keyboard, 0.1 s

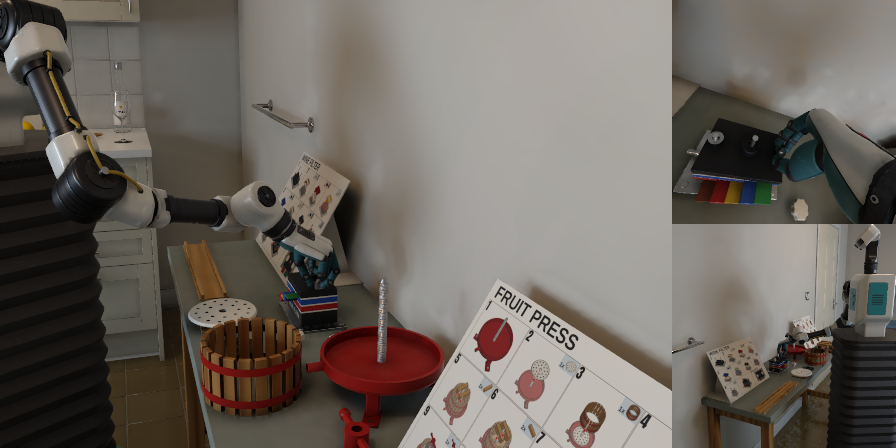R -34 495 1302, 8 98 17, 100 -9 4, 11, tips 16 34 124, 24 61 125, 6 60 125, -10 43 56, -22 42 51. Base. Camera 596, 0 27 96, 100 -1 0

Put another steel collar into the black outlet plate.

> f1 x11 thumb 0 -2 1 index 1 3 1
